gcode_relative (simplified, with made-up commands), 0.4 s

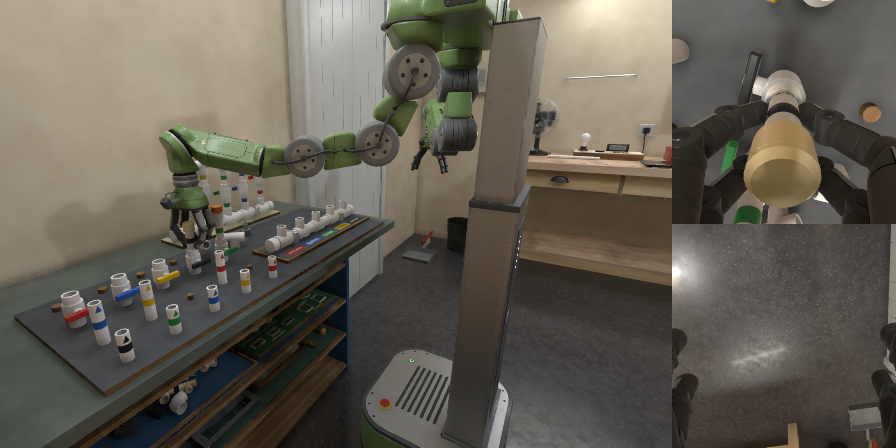R 261 -542 164, 0 -1 -100, 99 -16 0, 126, tips 18 -74 147, 18 74 147, -18 74 147, -18 -74 147. L 547 486 97, 0 0 -100, 96 29 0, 16, tips 19 15 147, 18 -17 147, -18 -8 144, -18 7 144. Base. Camera -234 993 417, 52 -79 -31, -84 -54 -2

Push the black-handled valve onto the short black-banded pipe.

T2 G91 G1 X0.1 Y-0.1 Z10.9 A0.0 B0.0 C0.0 S0.5
T2 M100 (ring) 0.0 1.2 0.5
